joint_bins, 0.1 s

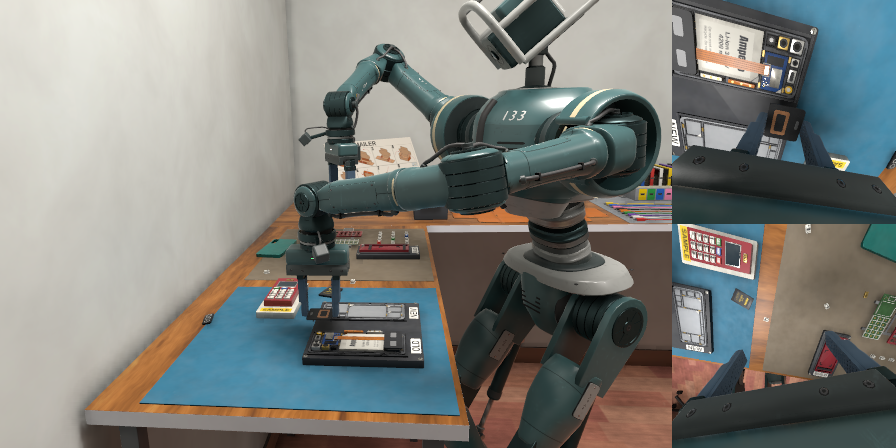R joints -25 131 28 124 -60 67 -133, 362 -263 210, 1 0 -100, 0 -100 0, 110. L joints 85 14 -98 75 -92 80 -54, 514 36 51, 0 1 -100, 90 -43 0, 47. Torso joints 382. Base. Camera 756 898 429, -30 -92 -23, -95 32 -4

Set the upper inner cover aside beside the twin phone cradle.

128 128 128 128 128 128 128 255 127 128 128 128 128 128 128 103 128 128 128 128
